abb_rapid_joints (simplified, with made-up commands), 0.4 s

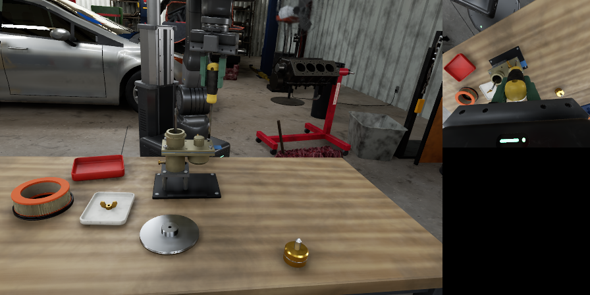R joints 30 11 81 0 88 -147, 362 -253 292, -1 0 -100, 89 45 -1, 31. Torso joints 385. Base. Camera 862 -846 439, -56 73 -39, 77 63 7
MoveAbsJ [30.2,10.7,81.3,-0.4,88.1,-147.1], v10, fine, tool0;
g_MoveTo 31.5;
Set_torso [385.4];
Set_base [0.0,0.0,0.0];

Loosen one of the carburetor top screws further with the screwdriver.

MoveAbsJ [30.2,10.6,77.8,-0.1,92.0,-164.6], v60, fine, tool0;
g_MoveTo 21.8;
Set_base [0.1,0.1,0.0];
